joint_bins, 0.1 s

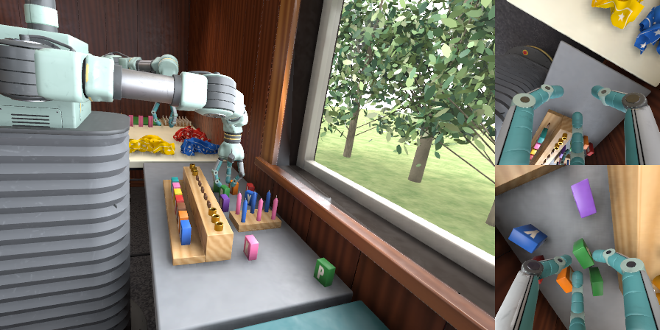R joints 89 4 -107 71 -111 87 89, 544 21 65, 0 0 -100, -67 74 0, 33, tips 0 -19 146, 30 17 147, -16 10 146. L joints 104 78 -97 122 -122 116 63, 365 398 203, 0 0 -100, 54 84 0, 49, tips 0 33 146, 28 -17 147, -28 -17 147. Torso joints 331. Base. Camera 230 -884 427, 37 88 -29, 93 -36 11

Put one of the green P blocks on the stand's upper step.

126 127 128 127 127 127 128 59 128 128 128 128 128 128 128 128 128 128 128 128 128 128 128 128 90 128 128 128 128 128 128 128 128 128 128 128 128 128
